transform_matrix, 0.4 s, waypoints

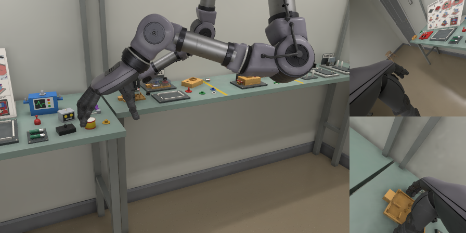R 362 -424 14, 0 0 -100, 23 -97 0, 87, tips 15 -4 124, 25 98 125, 5 97 125, -11 40 66, -27 38 60. L 435 380 272, 0 0 -100, -100 0 0, 96, tips 15 12 123, 26 -105 124, 5 -106 125, -16 -106 122, -40 -102 103. Base. Camera 408 1075 587, -16 -90 -41, -99 17 3
right matrix: 0.973 0.231 -0.004 0.362 0.231 -0.973 -0.002 -0.424 -0.005 0.001 -1.000 0.014; gripper: 0.087; thumb: 0.015 -0.004 0.124; index: 0.025 0.098 0.125; middle: 0.005 0.097 0.125; ring: -0.011 0.040 0.066; little: -0.027 0.038 0.060
left matrix: 0.000 -1.000 0.000 0.435 -1.000 0.000 0.001 0.380 -0.001 0.000 -1.000 0.272; gripper: 0.096; thumb: 0.015 0.012 0.123; index: 0.026 -0.105 0.124; middle: 0.005 -0.106 0.125; ring: -0.016 -0.106 0.122; little: -0.040 -0.102 0.103
base: 0.000 0.000 0.000

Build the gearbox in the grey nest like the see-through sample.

right matrix: 0.973 0.231 -0.002 0.362 0.231 -0.973 0.001 -0.424 -0.002 -0.001 -1.000 0.012; gripper: 0.077; thumb: 0.015 0.001 0.124; index: 0.025 0.092 0.125; middle: 0.005 0.091 0.125; little: -0.027 0.037 0.060
left matrix: 0.000 -1.000 0.000 0.435 -1.000 0.000 0.000 0.380 0.000 0.000 -1.000 0.272
